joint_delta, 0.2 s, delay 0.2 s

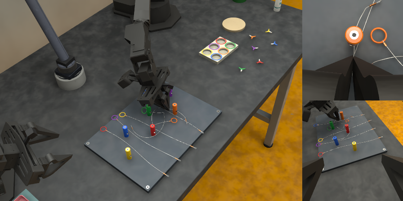R joints -4 -30 138 58 66 89, 306 -329 193, 30 76 -58, 91 -40 -6, 66. L joints 62 39 70 -20 65 -101, 370 21 17, 33 5 -94, 15 -99 0, 0. Camera 759 -598 819, -40 56 -72, 85 52 -7

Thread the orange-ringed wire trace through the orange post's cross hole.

L465483515564476327500
